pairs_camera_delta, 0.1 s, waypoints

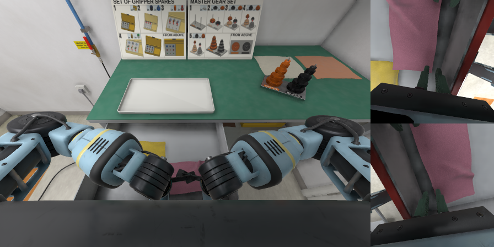R 73 234 434, 0 58 82, 2 -82 58, 18. L -67 236 427, 0 59 80, -2 80 -59, 17. Base. Head 0 54. Camera 1236, 0 -58 -81

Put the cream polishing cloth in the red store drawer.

R: position x=+0 y=-4 z=-4 rotation rx=+0.6 ry=+0.0 rz=-0.1 | L: position x=+0 y=-3 z=-3 rotation rx=-0.1 ry=-0.2 rz=+0.1 | base forward=+0 left=+0 turn_left=+0.0
